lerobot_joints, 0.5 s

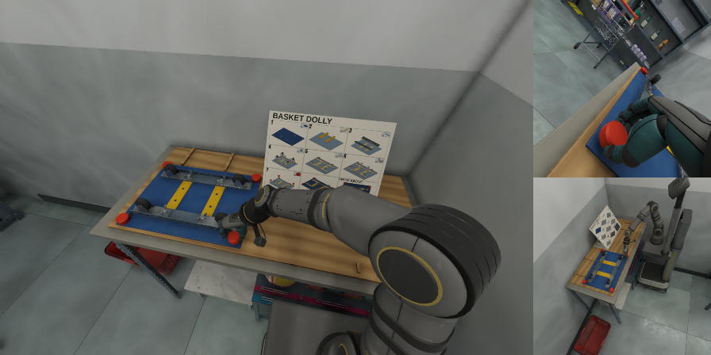R joints -4 13 39 120 43 29 -84, 305 332 931, 1 2 -100, 1 100 2, 30, tips 13 17 104, 20 60 105, 5 59 105. Torso joints 521. Base. Head 11 45. Camera 19 175 1495, 69 14 -71, 19 -98 0
{"j1.pos": -4.4, "j2.pos": 12.8, "j3.pos": 38.8, "j4.pos": 120.4, "j5.pos": 43.2, "j6.pos": 29.4, "j7.pos": -83.6, "grip.pos": 37, "thumb_x.pos": 12.9, "thumb_y.pos": 17.1, "thumb_z.pos": 104.1, "index_x.pos": 20.5, "index_y.pos": 59.9, "index_z.pos": 105.5, "middle_x.pos": 5.3, "middle_y.pos": 59.5, "middle_z.pos": 105.0, "t1.pos": 520.7, "forward.pos": 0.0, "left.pos": 0.0, "turn_left.pos": 0.0, "pan.pos": 11.1, "tilt.pos": 45.0}

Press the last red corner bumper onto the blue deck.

{"j1.pos": -3.4, "j2.pos": 15.2, "j3.pos": 39.7, "j4.pos": 121.0, "j5.pos": 45.4, "j6.pos": 27.2, "j7.pos": -87.4, "grip.pos": 18, "thumb_x.pos": 15.0, "thumb_y.pos": 44.4, "thumb_z.pos": 95.1, "index_x.pos": 18.0, "index_y.pos": 43.1, "index_z.pos": 100.5, "middle_x.pos": 5.2, "middle_y.pos": 47.0, "middle_z.pos": 100.0, "t1.pos": 520.8, "forward.pos": 0.0, "left.pos": 0.0, "turn_left.pos": 0.0, "pan.pos": 11.1, "tilt.pos": 45.0}
